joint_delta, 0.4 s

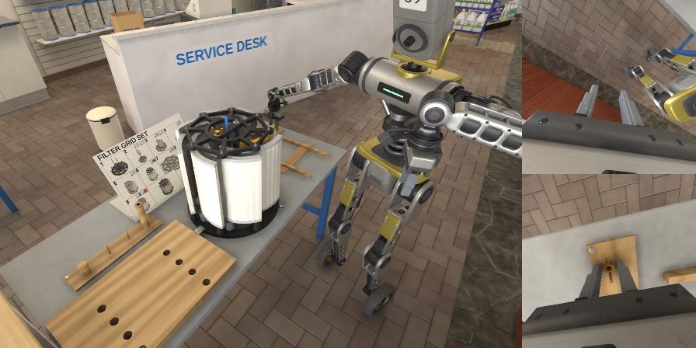R joints 149 127 -147 38 -107 64 -90, 53 -711 -7, 0 0 -100, -37 93 0, 29. L joints 113 64 -92 124 -71 100 12, 337 242 392, 0 0 -100, -77 -64 0, 39. Torso joints 486. Base. Camera 945 510 887, -42 -65 -63, -83 55 0

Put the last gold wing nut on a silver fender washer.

R505507516501481506498471
